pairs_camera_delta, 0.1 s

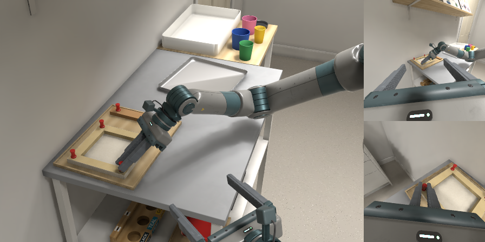R -175 128 1294, -68 72 16, -40 -54 75, 16. L 46 153 897, -48 -37 79, 86 -39 34, 128. Base. Camera 1726, 0 -81 -58

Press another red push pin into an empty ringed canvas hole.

R: position x=+0 y=+9 z=+6 rotation rx=+0.1 ry=+0.2 rz=-0.4 grip=-16 | L: position x=+0 y=+0 z=+0 | base forward=+0 left=+0 turn_left=+0.0
